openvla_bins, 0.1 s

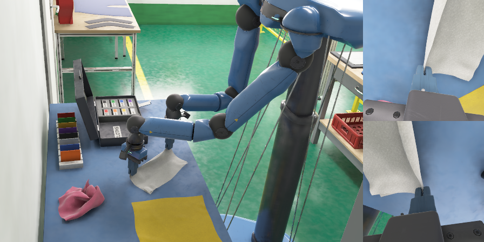R -55 110 1912, -12 84 53, -81 -39 43, 2. L -197 202 1728, -12 84 53, 81 39 -43, 2. Base. Camera 1102, 8 -86 -50

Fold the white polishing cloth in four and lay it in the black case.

122 132 134 126 129 125 8 122 131 135 127 129 127 8 128 128 128
